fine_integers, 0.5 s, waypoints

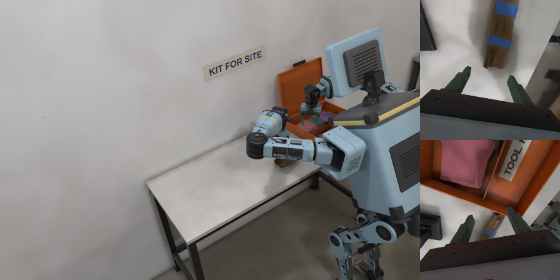R 499 -20 131, 0 1 -100, -79 -62 -1, 70. L 450 247 116, 0 1 -100, -100 2 0, 79. Base. Camera -715 1165 1213, 76 -33 -56, -48 -87 -13
49912,-2008,13091,-28150,13730,59,7008,45035,24738,11636,-21883,22396,137,7932,0,0,0

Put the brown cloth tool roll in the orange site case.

45001,2557,10318,-22842,21443,96,6708,44917,25644,9937,-21925,22317,75,7932,5,-8,0
